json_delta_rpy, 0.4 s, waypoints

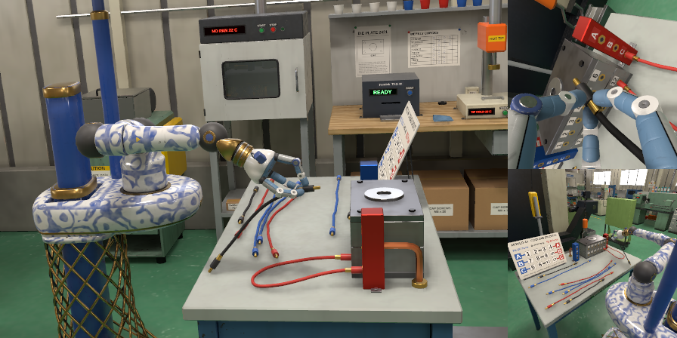R 541 -459 1059, 84 -21 -51, -50 12 -86, 10, tips 0 -16 142, 10 4 143, -11 4 144. Base. Camera 513 -2006 1525, -5 97 -26, 100 4 -6

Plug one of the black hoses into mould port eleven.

{"arm": {"position": {"x": 21.5, "y": 47.1, "z": -73.3}, "rotation": {"roll": -1.2, "pitch": -4.6, "yaw": 7.8}, "grip": 0.06, "thumb": {"thumb_x": 0.0, "thumb_y": 4.0, "thumb_z": -2.4}, "index": {"index_x": -22.0, "index_y": -6.0, "index_z": -15.0}, "middle": {"middle_x": 22.9, "middle_y": -5.9, "middle_z": -15.0}}, "base": {"forward": 0.1, "left": 0.1, "turn_left": 0.0}}
